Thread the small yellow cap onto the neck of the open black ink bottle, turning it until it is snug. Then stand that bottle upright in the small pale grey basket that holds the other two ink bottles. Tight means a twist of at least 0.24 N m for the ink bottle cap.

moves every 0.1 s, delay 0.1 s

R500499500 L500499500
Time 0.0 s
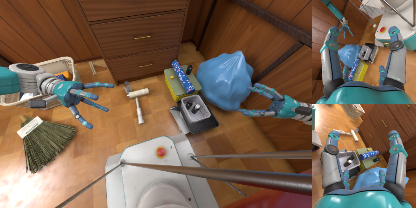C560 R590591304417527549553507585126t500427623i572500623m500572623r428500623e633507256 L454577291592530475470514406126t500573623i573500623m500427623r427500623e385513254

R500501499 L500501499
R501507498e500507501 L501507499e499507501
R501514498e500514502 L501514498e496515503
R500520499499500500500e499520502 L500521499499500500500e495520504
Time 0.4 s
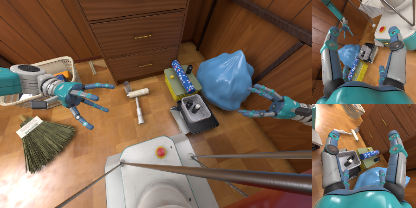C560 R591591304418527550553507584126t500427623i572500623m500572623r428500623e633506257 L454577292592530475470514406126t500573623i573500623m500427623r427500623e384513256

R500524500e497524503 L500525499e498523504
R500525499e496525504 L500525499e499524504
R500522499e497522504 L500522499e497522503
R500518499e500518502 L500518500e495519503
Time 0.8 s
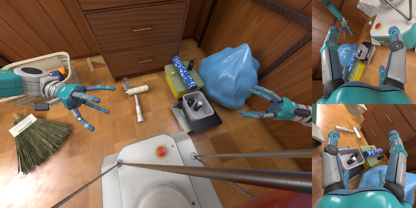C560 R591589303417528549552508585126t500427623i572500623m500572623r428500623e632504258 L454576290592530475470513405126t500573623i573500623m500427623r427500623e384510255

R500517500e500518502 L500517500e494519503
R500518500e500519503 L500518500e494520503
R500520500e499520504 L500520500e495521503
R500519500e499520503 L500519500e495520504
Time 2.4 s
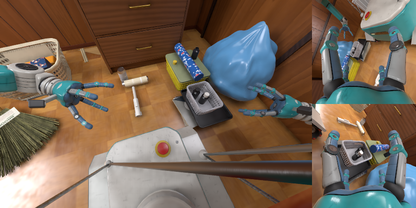C560 R587589303418527551554507584126t500428623i572500623m500572623r428500623e628504260 L450576293592530474468514406126t500573623i573500623m500427623r427500623e371510263

R484484513508498489500i489500500
R476477520512497484500t500509499i490500499m500490499r510500499
R473473525515495481500t500506500i490500500m500490500r510500500
R473473530516494479500t500506500i489500500m500489500r511500500
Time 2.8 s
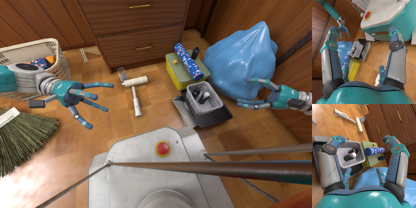C560 R578581312423536552549481585102t500442623i557500623m500557623r443500623e633494259 L450576293592530474468514406126t500573623i573500623m500427623r427500623e372510263

R474475534515494479500t500505500i488500500m500488500r512500500
R477479538514494479500t500506500i489500500m500489500r511500500
R480482541514493479500t500507500i489500500m500489500r511500500
R482485543514492479500t500508500i495500500m500495500r505500500
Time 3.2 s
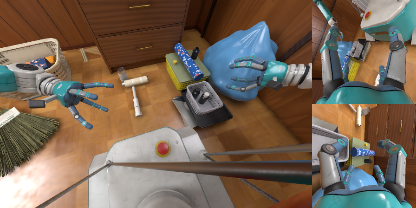C560 R568572328431548554529450582082t500449623i544500623m500544623r456500623e634491262 L450576293592530474468514406126t500573623i573500623m500427623r427500623e372510263

R484486545514492479500t500509500i496500500m500496500r505500500
R486488545513492479500t500509500i498500500m500498500r502500500
R487492546512491478500t500503499i489500498m500489498r510500498
R489496547511490478500t500499500i499500500m500499500r501500500
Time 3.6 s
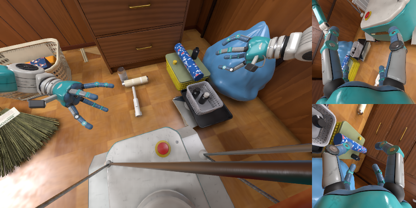C560 R562568348441558556499430572067t500459623i539500623m500539623r461500623e632492276 L450576293592530474468514406126t500573623i573500623m500427623r427500623e372510263

R492500547511490478500t500502500
R494505547510490478500
R496511545509489479500i502500500m500502500
R499516544509489478500
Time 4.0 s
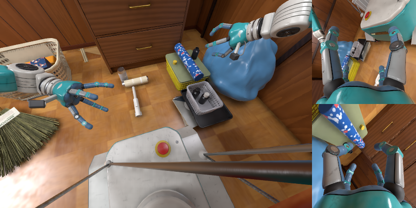C560 R560571368453568557464427558066t500460623i539500623m500540623r461500623e625491297 L450576293592530474468514406126t500573623i573500623m500427623r427500623e372510263

R501520542509488478500
R503524540508488478500
R504527538507488478500
R504529537506487478500
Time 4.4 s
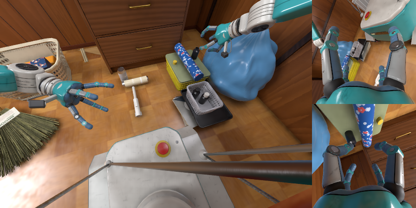C560 R562583386466574558432438540066t500460623i540500623m500540623r461500623e613493314 L450576293592530474468514406126t500573623i573500623m500427623r427500623e372510263

R504526534505488480500
R503519527503490484500
R502512517502494489500
R502505508501497494500
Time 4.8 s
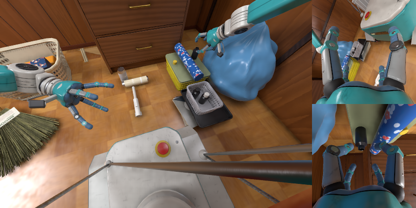C560 R564592398476578557414455525066t500460623i540500623m500540623r461500623e600495325 L450576292592530474468514406126t500573623i573500623m500427623r427500623e372510263

R501501501
hold
hold
hold
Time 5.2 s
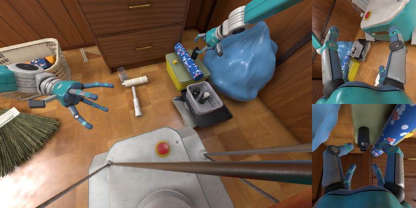C560 R564592399476579557413456524066t500460623i540500623m500540623r461500623e599495326 L450576293592530474468514406126t500573623i573500623m500427623r427500623e372510263

hold
R500497499
hold
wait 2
R499509505t500501500i498500500m500498500r502500500
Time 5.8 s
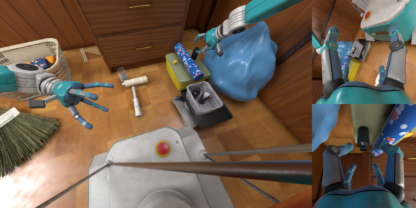C560 R564592398476579557413456525066t500460623i540500623m500540623r461500623e599495326 L450576292592530474468514406126t500573623i573500623m500427623r427500623e372510263

R497520509t500505499i492500499m500492499r508500499
R495528511t500502500i498500500m500498500r501500500
R497529511500501500500t500505499i493500499m500493499r508500499
R497524508t500499500i502500500m500502500r497500500
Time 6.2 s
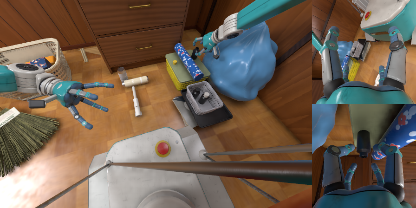C560 R563602402476579557414456525059t500463623i535500623m500536623r465500623e585505328 L450576292592530474468514406126t500573623i573500623m500427623r427500623e372510263

R498516506
R500510503
R499505501r498500500
hold
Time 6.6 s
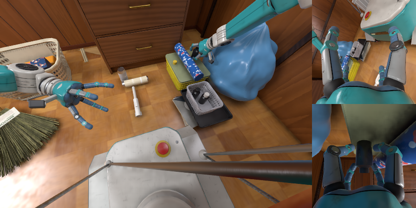C560 R562609405476579557414456525060t500463623i537500623m500537623r463500623e574512326 L450576292592530474468514406126t500573623i573500623m500427623r427500623e372510263

hold
hold
Rt500507500i492500500m500492500r508500500
Rt500511500i489500500m500489500r512500500
